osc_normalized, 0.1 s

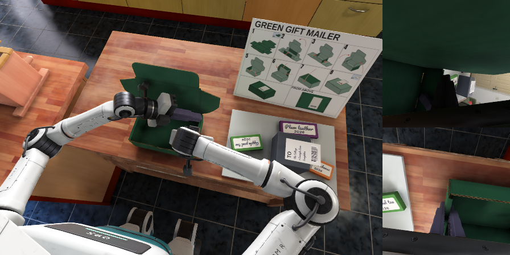R 480 -123 886, 34 0 -94, 1 100 0, 8. L 546 -112 950, 28 -77 -58, 33 -49 81, 0. Base. Camera 242 -197 1614, 36 14 -92, 23 -97 -5

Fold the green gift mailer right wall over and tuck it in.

[0.000, 0.000, 0.000, 0.000, 0.000, 0.000, 0.90, 0.000, 0.000, 0.000, 0.000, 0.000, 0.000, 0.93, 0.102, 0.000, 0.001]
